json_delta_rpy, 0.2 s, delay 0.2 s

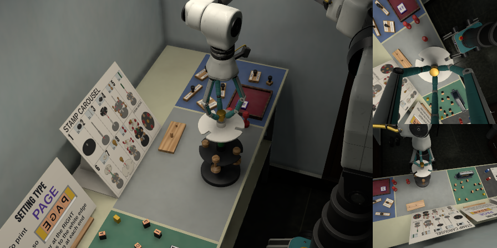R 397 -56 254, 0 0 -100, -53 85 0, 22, tips 0 -19 198, 15 7 199, -14 9 198. Base. Camera 74 830 1140, 31 -64 -70, -92 -40 -4

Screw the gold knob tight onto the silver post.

{"arm": {"position": {"x": 0.4, "y": -0.4, "z": 0.1}, "rotation": {"roll": 0.0, "pitch": 0.2, "yaw": 9.9}, "grip": 0.15, "index": {"index_x": 1.0, "index_y": 0.7, "index_z": 0.2}}}
